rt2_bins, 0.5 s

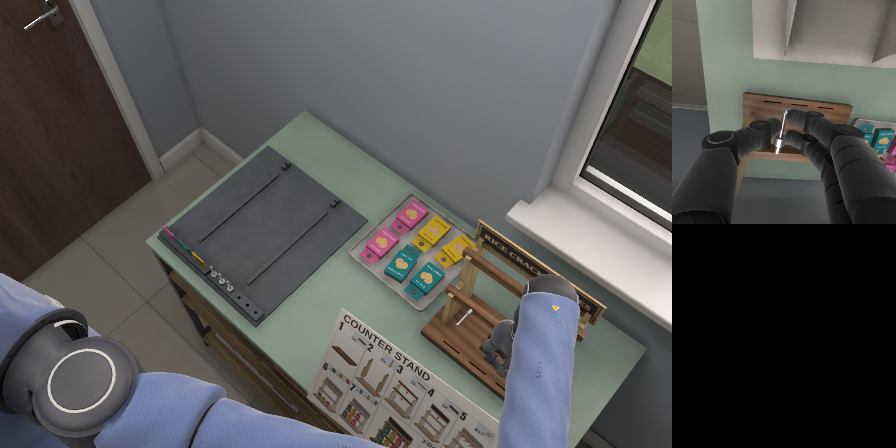R 620 -687 220, 5 5 -100, 14 99 6, 4, tips 0 -14 176, 15 13 178, -15 12 179. Base. Camera 18 -694 1620, 43 31 -85, 52 -85 -4

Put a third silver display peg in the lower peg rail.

0 141 117 95 121 130 135 255 128 128 128 128 128 128 128 128 128 128 128 128
